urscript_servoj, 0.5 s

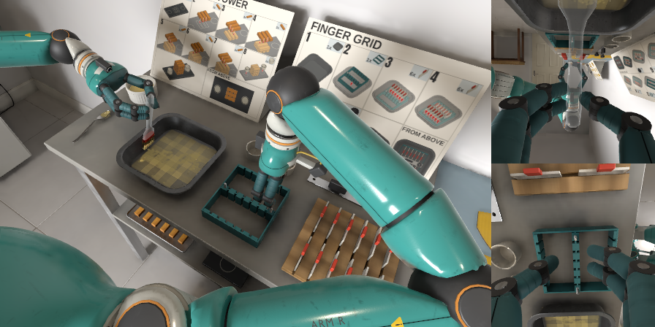R joints 128 101 -74 123 115 -98 -113, 400 -304 113, 0 1 -100, -97 24 0, 33, tips 0 -26 146, 12 24 147, -12 24 147. L joints 123 73 -87 100 -4 52 4, 481 2 170, -25 -93 -28, 96 -26 2, 12, tips 0 16 145, 12 -13 146, -12 -13 146. Torso joints 340. Camera 68 -328 594, 61 15 -78, 29 -96 4
servoj([2.2357, 1.7688, -1.2831, 2.1542, 2.0069, -1.7134, -1.9678]) # right
rq_move(189) # right
set_thumb([0.000, -0.026, 0.146]) # right
set_index([0.012, 0.024, 0.147]) # right
set_middle([-0.012, 0.024, 0.147]) # right
servoj([2.1499, 1.2717, -1.5229, 1.7450, -0.0642, 0.9021, 0.0679]) # left
rq_move(231) # left
set_thumb([0.000, 0.016, 0.145]) # left
set_index([0.012, -0.013, 0.146]) # left
set_middle([-0.012, -0.013, 0.146]) # left
set_torso([0.340])

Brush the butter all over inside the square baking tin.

rq_move(188) # right
servoj([2.1130, 1.2488, -1.4951, 1.6737, -0.0299, 0.9493, 0.0341]) # left
rq_move(255) # left
set_thumb([0.000, -0.011, 0.131]) # left
set_index([0.012, 0.007, 0.136]) # left
set_middle([-0.012, 0.013, 0.132]) # left
